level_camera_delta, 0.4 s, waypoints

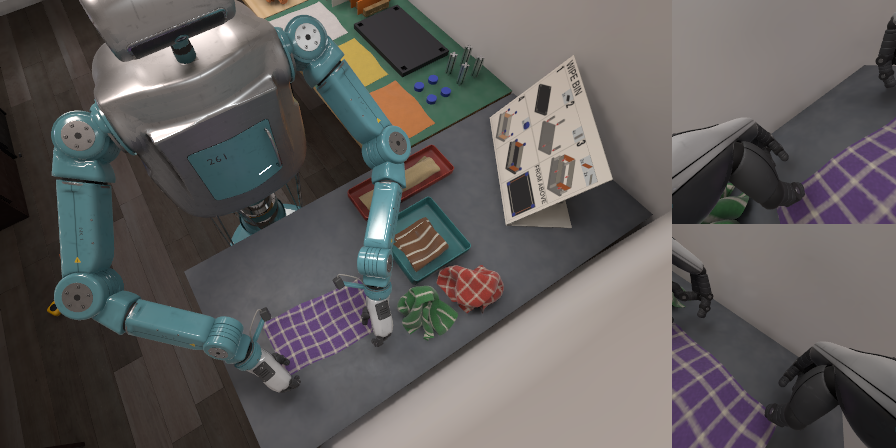R -156 959 71, 21 97 14, 58 -1 -82, 17, tips 15 25 124, 15 70 125, 7 43 75. L 42 968 165, -21 97 -10, -42 0 91, 23, tips 15 -21 124, 16 -73 125, 7 -44 74. Base. Camera 1781, -4 90 44, 100 5 0

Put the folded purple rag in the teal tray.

R417432513506475486501t500500500i500499500 L469471508502544490505t500505500i499496500m500500500 B500500500
